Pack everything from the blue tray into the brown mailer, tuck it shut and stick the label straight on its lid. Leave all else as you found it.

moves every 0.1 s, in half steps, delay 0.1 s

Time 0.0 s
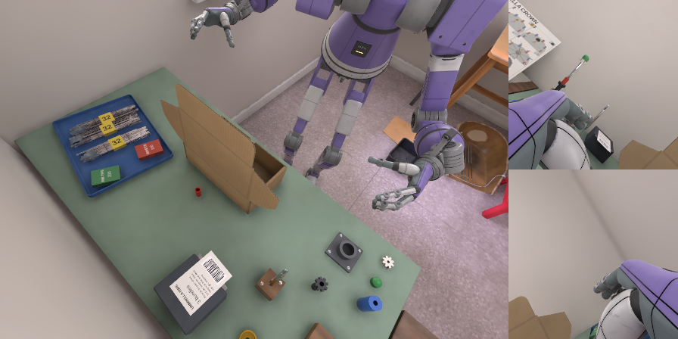C558 R479618441506526404408464485096t515488623i521606624m504606625r487607622e552600539 L584624324402516515517510598096t515512623i521394624m504394625r487393622e667649401

hold
R500494500 L500494500
R500482500e495476504 L500480500e510478495
R500466500e490458508 L500462500e519456493
R500452500499500502500e489446510 L500448500497500501500e520444491
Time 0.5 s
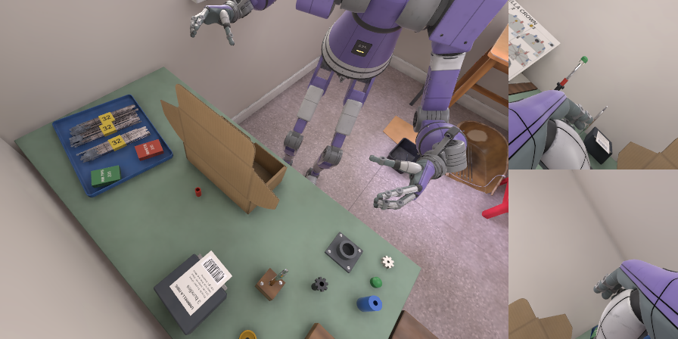C558 R479614441506526404408464485096t515488623i521606624m504606625r487607622e551595539 L584620324402516515517511598096t515512623i521394624m504394625r487393622e669645400

R500444500e489444510 L500442500e515444491
R500446500e492448509 L500446500e512446493
R500450500e492452509 L500448500e509446497
R500456500498500499500e493458507 L500456500e508448498
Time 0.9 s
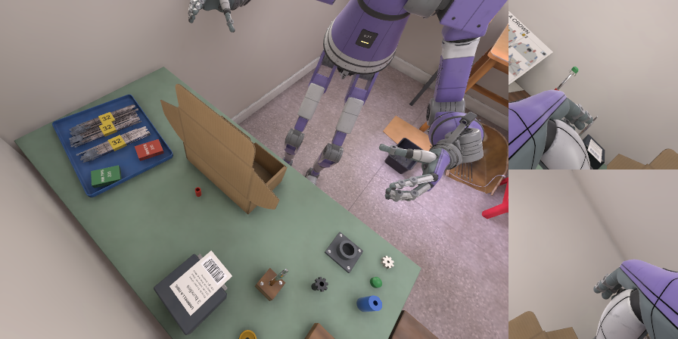C558 R479603441505525403408463485096t515488623i521606624m504606625r487607622e549584541 L584608324402516515517512598096t515512623i521394624m504394625r487393622e671634399

R500458500e493460507 L500458500e507448500
R500458500e492458509 L500460500e506446502
R500464500e489460510 L500468500e506446506
R500476500503500499500e490466508 L500480500e503450509
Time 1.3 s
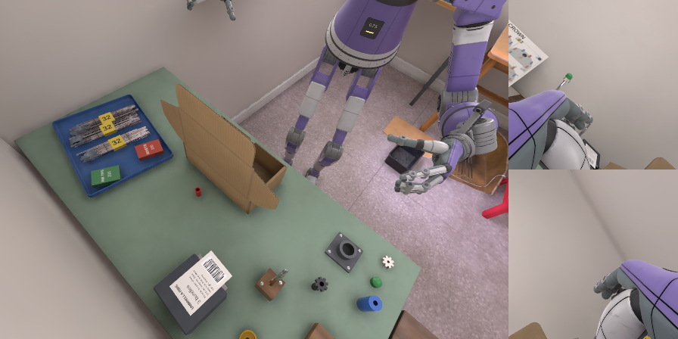C558 R479594441506524403408463485096t515488623i521606624m504606625r487607622e547576543 L584600324402516515517512598096t515512623i521394624m504394625r487393622e673623399

R500496500e492480505 L500500500503500499500e505472508
L500506500
hold
hold
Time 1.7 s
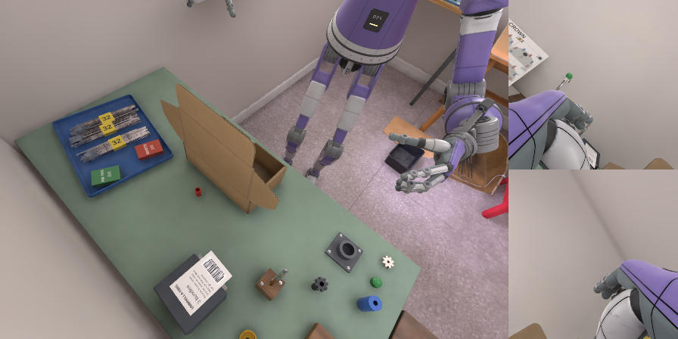C558 R479594441506526403408464485096t515488623i521606624m504606625r487607622e546574544 L584600324402516515517510598096t515512623i521394624m504394625r487393622e673619400

hold
hold
Rr500498500
Ri501500500m501500500r500475500
Ri502500500m502500500r501445484
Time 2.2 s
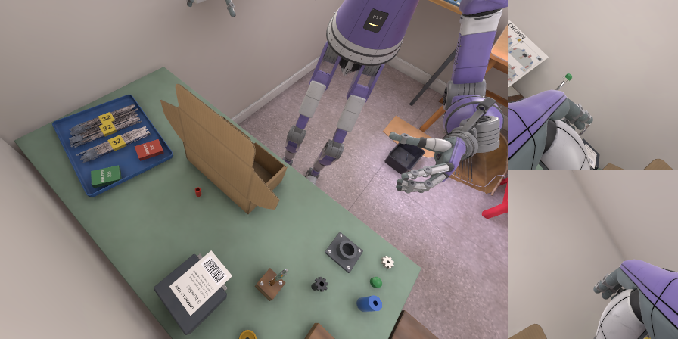C558 R479593441506525403408464485096t515488623i521606624m504606625r487598622e546573544 L584600324402516515517511598096t515512623i521394624m504394625r487393622e673619400

Ri502500500r502442458
Rr502465447
Rr501491466
Rr501499486
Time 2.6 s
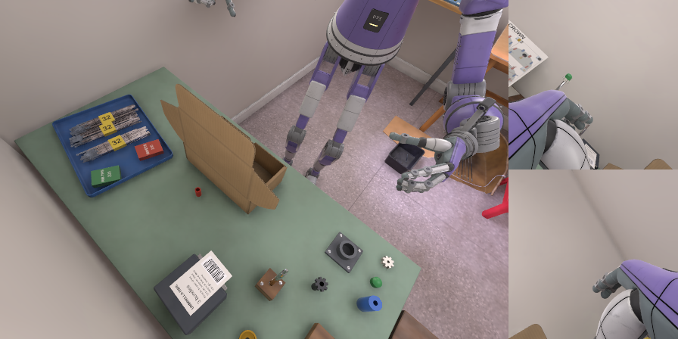C558 R479593441506525403408464485096t515488623i523606624m506606625r489540570e546573544 L584600324402516515517511598096t515512623i521394624m504394625r487393622e673619400

Rr501500496
hold
Rr500500499 Lr500503501
Li501500500m501500500r500525500
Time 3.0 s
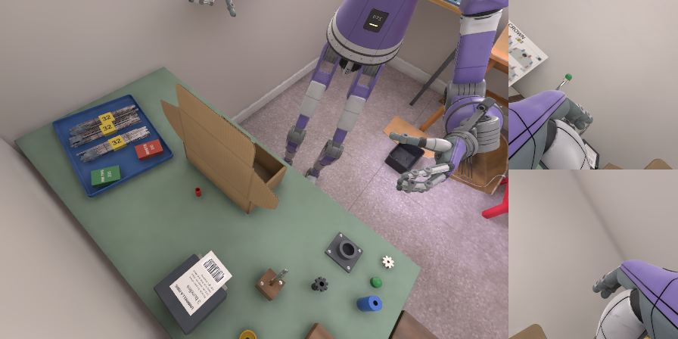C558 R479593441506525403408464485096t515488623i523606624m506606625r490540566e546573544 L584600324402516515517511598096t515512623i521394624m504394625r487394622e673619400

Li502500500m502500500r501555484
Li502500500r502557458
Lr502535447
Lr501509466
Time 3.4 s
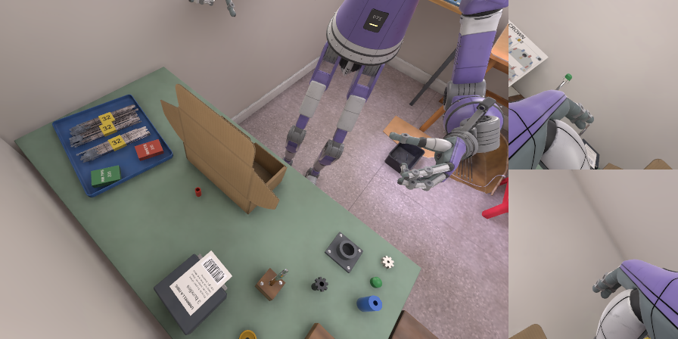C558 R479593441506525403408464485096t515488623i523606624m506606625r490540566e546573544 L584600324402516515517511598096t515512623i523395624m506394625r489459581e673619400

Lr501501486
Lr501500496
R498504499502500501500t500503501i500494501m500497500 L498502506499500497500t500497501i500506501m500503500
R493524493510504507500t500509501i500488501m500491500 L494514527496504488500t500491501i500512501m500509500r500500499
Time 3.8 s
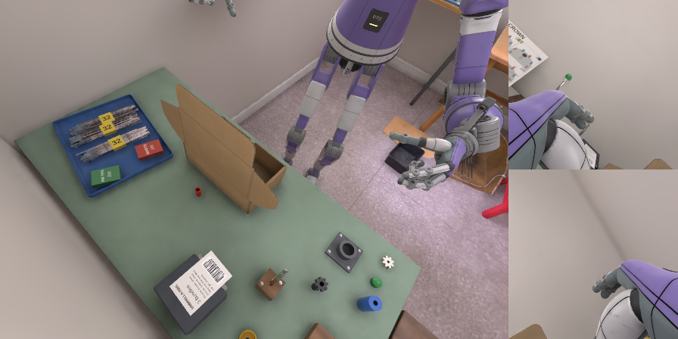C558 R479594441506526404408464485096t515488623i523603625m506606625r490540566e546574544 L584600324403517515517511598096t515512623i523397625m506395625r490459567e673619400

R487548484518508512500t500512501i500486500m500488500 L491528551494508477500t500488501i500514500m500512500
R479568477525510516500t500512500i501488500m500488500 L487538571491512470500t500488500i501512500m500512500
R476580470530510517500t500511500i501488500m500488500 L484544583488514464500t500489500i501512500m500512500
R478584464533510519500t500512500i500494500m500488500 L483546589487516461500t500488500i500513500m500512500
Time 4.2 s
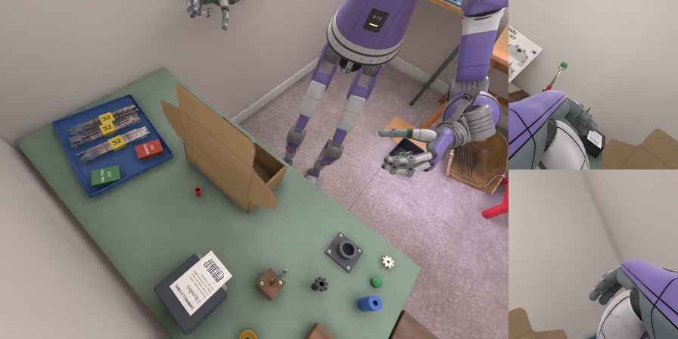C558 R475607437496541409411457484069t515504624i524586625m506590625r490540566e545585539 L582608337409537520526512596069t515496624i524414625m506410625r490459566e679619404

R478582460536510518500t500507500i500495500m500494500 L481546588487516461500t500486500i500510500m500512500
R479578455536508518500t500505500i500497500m501495500 L481548588488516464500t500489500m500510500
R481578449537506520500t500501500i500499500m500499500 L481548588488516464500t500497500m501505500
R482574443539504521500t500510499i499495500m500494499r500500498 L480548590489516462500t500498500i500501500m501503500
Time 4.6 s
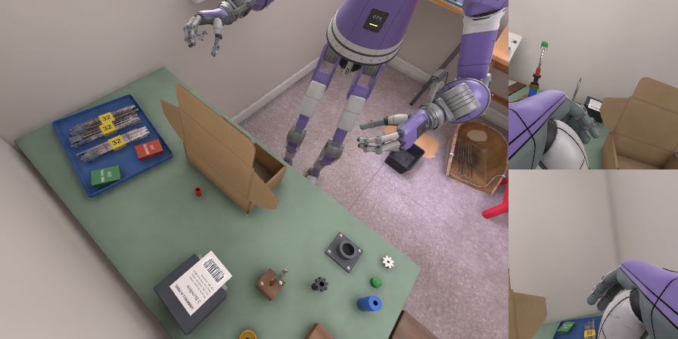C558 R470624428485560422417449477055t515511624i524581625m506582625r490540566e543600529 L578619356425561525539512591045t515483624i524424625m506423625r490459566e681619408

R483568439542504520500t500502500i500499500m500498500r499500500 L481546588487514461500t500497500i500503500r500500499
R484562430544504521500t500507500i500496500m500496500r500500499 L480548590487514461500t501489498i499506499m500506498r500500497
R484554425544502524500t500497500i500502500m500501500r500500501e464552424 L481548588488516464500t500498500i500501500m500502500r500501500
R485542421546500525500t500497500m500501500 L479548587488516464500t500503500i500497500m500499500r500500501
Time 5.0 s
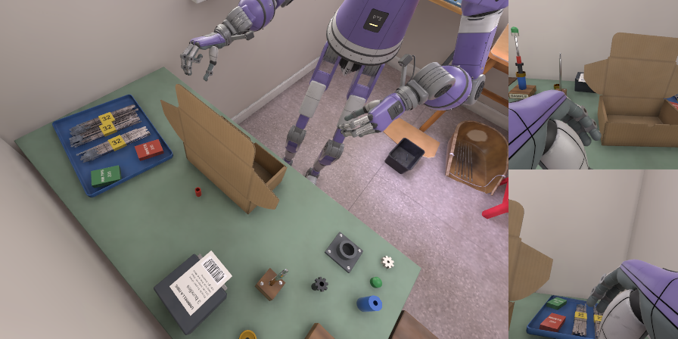C558 R466638415472577443424446463046t515517624i524578625m506578625r490540565e538613515 L575629374447581525551507586034t516477624i523428625m507427624r490460565e677622411

R486530422546500525500i500502500 L480546585488514464500t499505501
R489516433538500522500 L482540572490512467500
R491508451528500516500 L487530556495510475500
R496502473515498507500 L495516530497506486500
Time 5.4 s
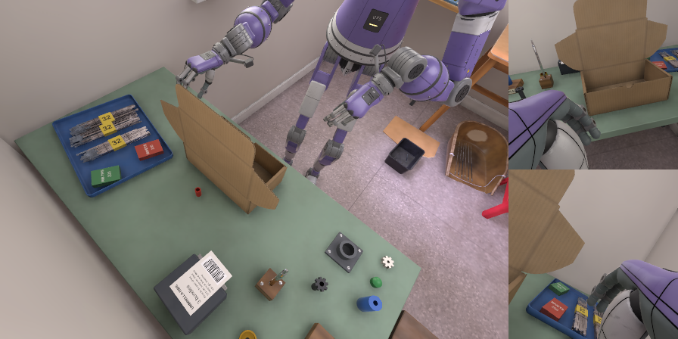C558 R463643402459584465433446449051t515514624i524580625m506580625r490540566e530618500 L573638389468592523559501581042t515482625i524424625m507425625r490460566e670626414

L498506511
R501500498500500500500
hold
hold
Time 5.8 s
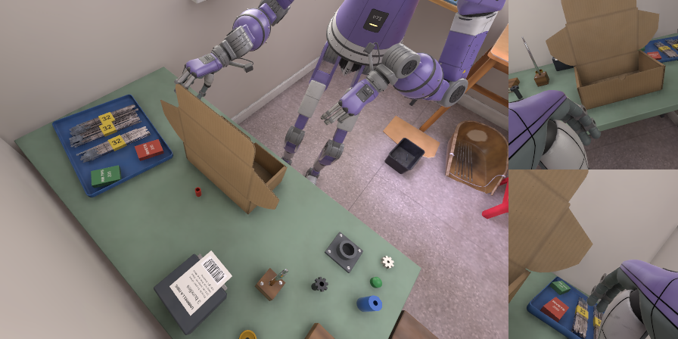C558 R463643401458585467433447447051t515514624i524580625m506580625r490540566e529619499 L572639390470593522560500580042t515482625i524424625m507425625r490460566e669626414

B501499500
B507496498
B518491495
B531484492
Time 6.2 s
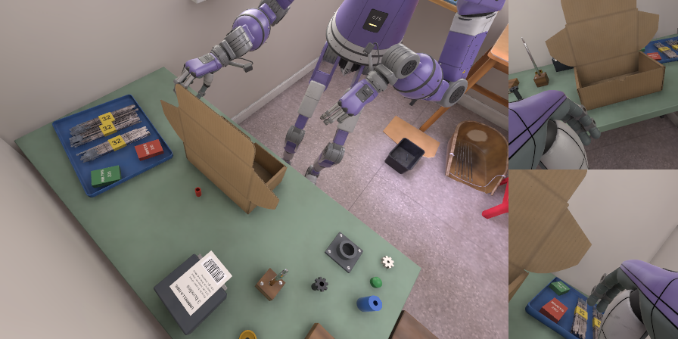C558 R461642400458585467433447448051t515514624i524580625m506580625r490540566e527619497 L570639389470593522560500580042t515482625i524424625m507425625r490460566e666626412

B543478489
R495504497 B551473487
B556471486
B557470485
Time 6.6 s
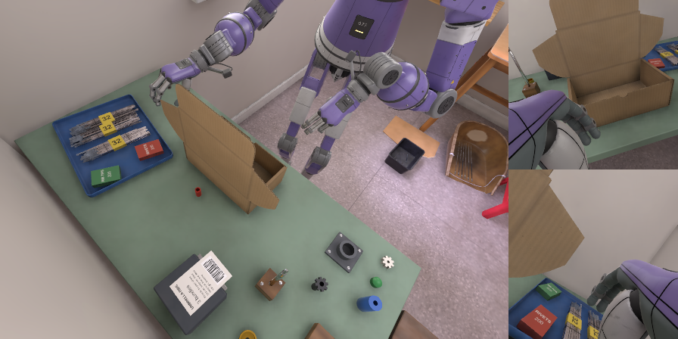C558 R441643391457585469431447450051t515514624i524580625m506580625r490540566e511618486 L550639375471593523563500578042t515482625i524424625m507425625r490460566e647626396

B557470485
B553472486
B545476489
B534482491
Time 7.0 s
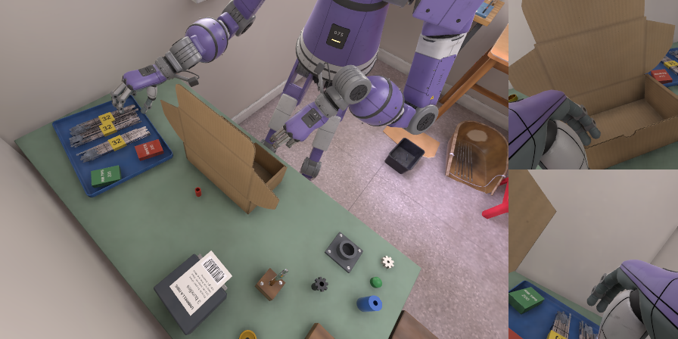C558 R419643382456585471429447453051t515514624i524580625m506580625r490540566e493618474 L527639362472593525566499575042t515482625i524424625m507425625r490460566e625626379

B523488494
hold
L504498502
hold
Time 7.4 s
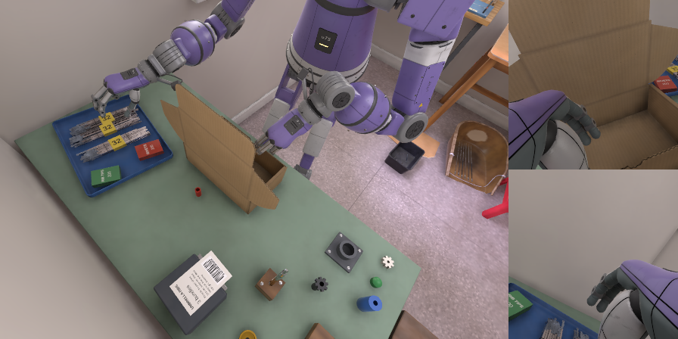C558 R413643379456585471429447454051t515514624i524580625m506580625r490540566e488618471 L521639358473593525567499575042t515482625i524424625m507425625r490460566e619626374

hold
hold
hold
hold
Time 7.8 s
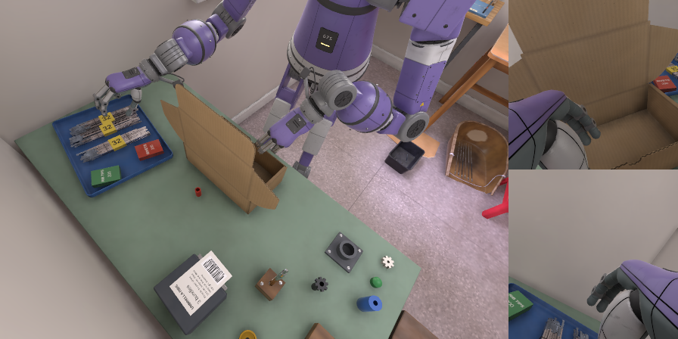C558 R413643380456585471429447454051t515514624i524580625m506580625r490540566e488618472 L522639359472593525567500575042t515482625i524424625m507425625r490460566e620626374

hold
L497524505t500493500i500504500m500504500
L495546509
L493558512500502500500i500504500m500504500
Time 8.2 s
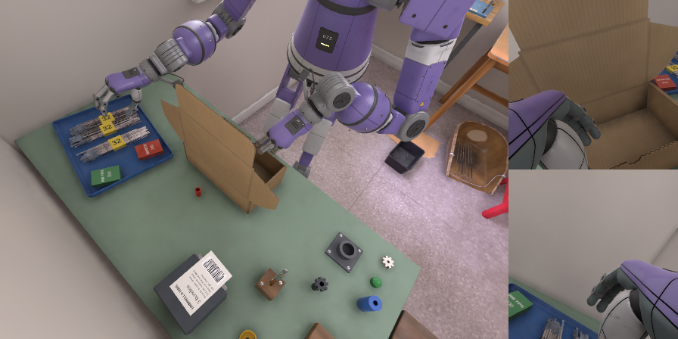C558 R413643380456585471429447454051t515514624i524580625m506580625r490540566e488618471 L521643360473593525567500575034t515477625i524427625m507428625r490460566e621626376

L492552511t500495499i500504500m500504500
L490546511t500495500i500504501m500504501
L491538509i500504500m500504500
L495524504t500497500i500505500m500505500
